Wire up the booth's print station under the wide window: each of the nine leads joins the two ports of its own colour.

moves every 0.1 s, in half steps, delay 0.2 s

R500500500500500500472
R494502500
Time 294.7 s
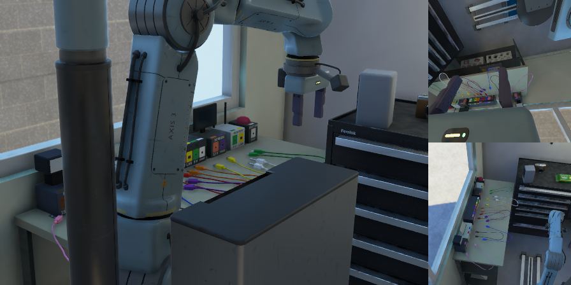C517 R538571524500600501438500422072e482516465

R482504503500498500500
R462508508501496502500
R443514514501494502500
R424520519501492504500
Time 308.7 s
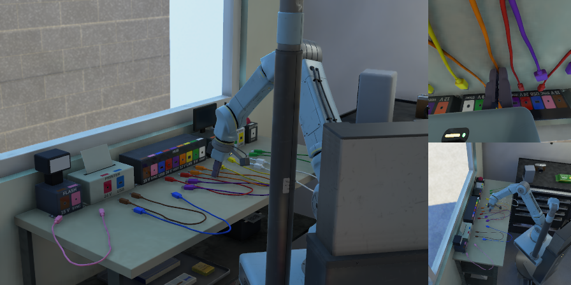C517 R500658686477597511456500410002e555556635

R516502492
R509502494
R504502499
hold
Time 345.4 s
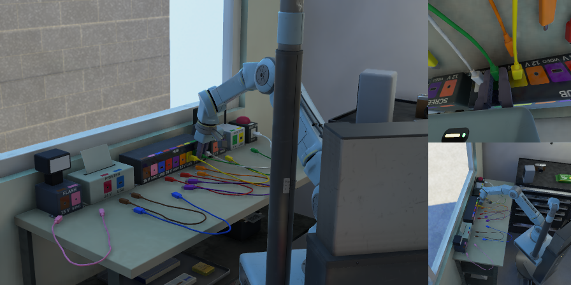C517 R487652712480597515438500422011e541571644

R478500511
R477500511
R478500511
hold
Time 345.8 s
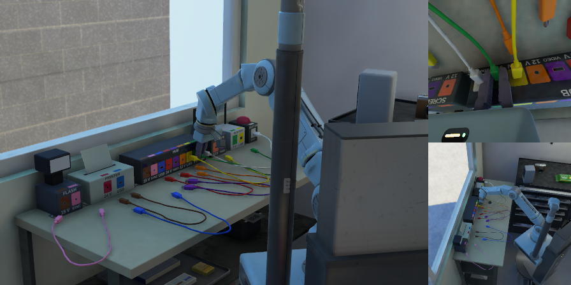C517 R486652713482597515437500422011e540572644

hold
R491500504
R500500500
R502500499
R502500499501500502500
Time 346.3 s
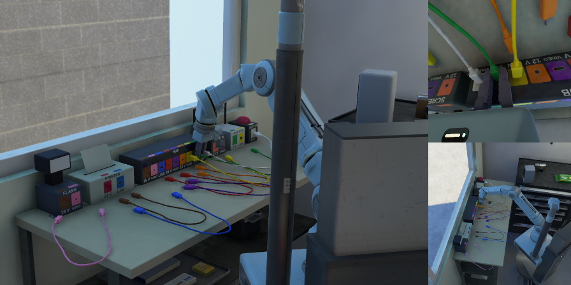C517 R486652713481597515438500422011e540572644

hold
hold
R499500498500500500510
R497500499500500500505
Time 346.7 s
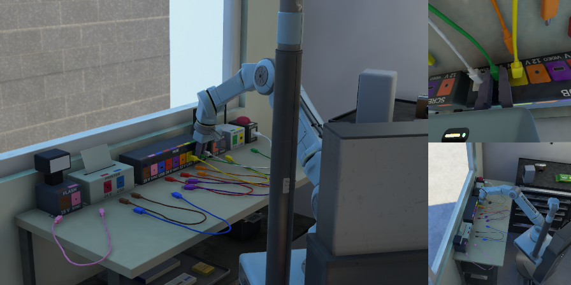C517 R486652713480597516438500422011e541572644

hold
hold
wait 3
R502480499
R504464500
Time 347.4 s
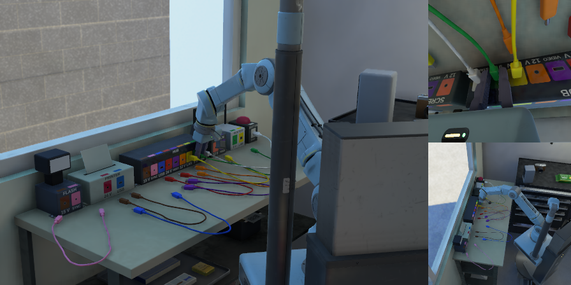C517 R486652713480597516438500422016e540572644

R512466504503502501500
R524484512503504501503
R548494529503508503500
R569496546505512507500
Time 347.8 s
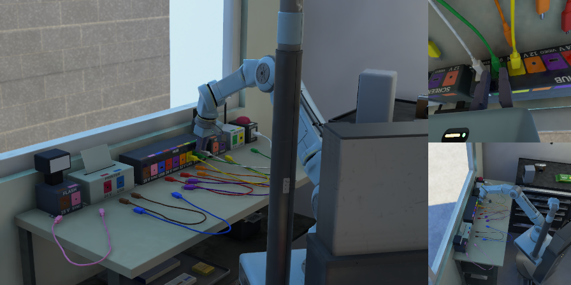C517 R487646713479596517438500422016e542569643

R584498555507514508500
R588500560507514508500
R589502562507514508500
R589502562509516507500
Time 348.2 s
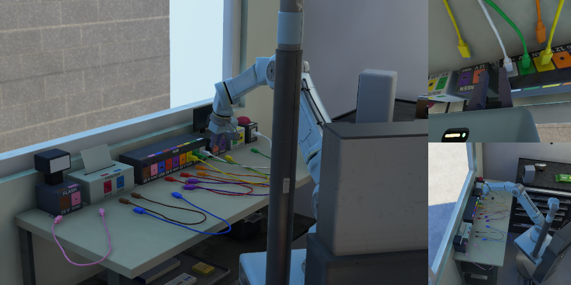C517 R500645722477595522432501427019e550568645

R589502562509516507500
R588502560507516508500
R579508555507514506500
R568508548506510504500
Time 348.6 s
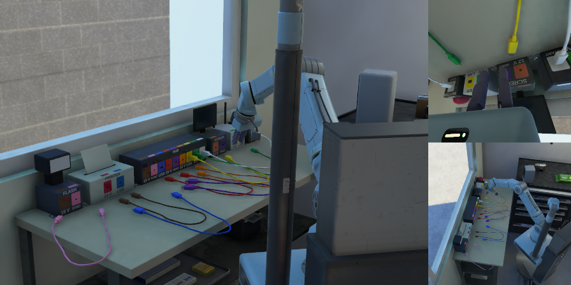C517 R520645736475592531424501435019e561571649

R547512533503506503500
R529510519503504503500
hold
hold
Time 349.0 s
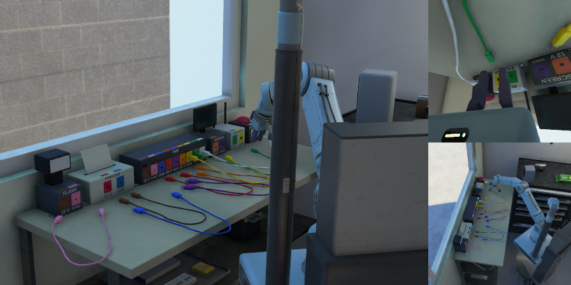C517 R535647747474590536419500442019e569576654

hold
R500500500
hold
hold
